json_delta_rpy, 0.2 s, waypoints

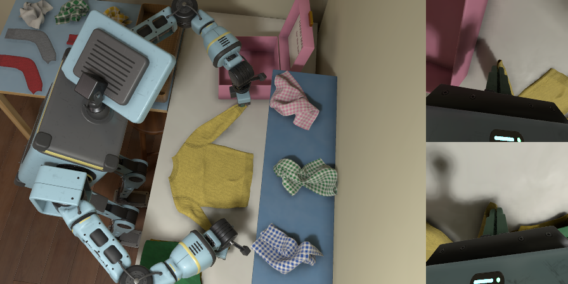R 551 -274 794, 0 0 -100, -14 -99 0, 3. L 556 285 873, 6 2 -100, 30 -96 -1, 3. Base. Camera 578 -639 2399, -7 43 -90, 99 13 -1

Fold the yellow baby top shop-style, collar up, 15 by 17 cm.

{"right": {"position": {"x": -0.1, "y": -1.4, "z": 4.6}, "rotation": {"roll": 0.3, "pitch": 0.0, "yaw": 0.1}, "grip": 0.00}, "left": {"position": {"x": 0.2, "y": -0.1, "z": 0.0}, "grip": 0.05}, "base": {"forward": 0.2, "left": 0.2, "turn_left": 0.0}}
